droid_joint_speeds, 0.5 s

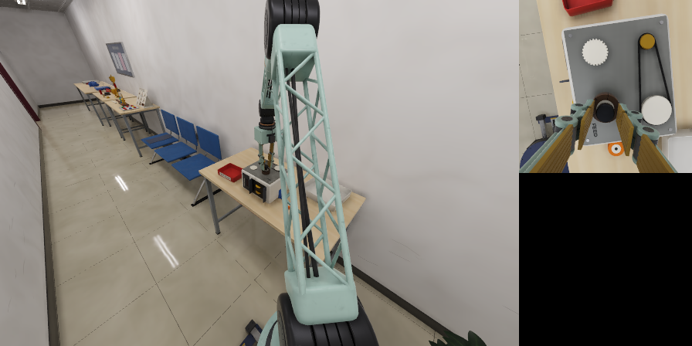R joints 42 41 91 0 48 154, 658 -557 230, 0 0 -100, -28 -96 0, 40. Torso joints 158. Camera 41 146 806, 57 -60 -56, -72 -69 0

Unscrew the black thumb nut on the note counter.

[0.00, 0.00, 0.00, 0.00, 0.00, 0.41, 0.88, 0.000]
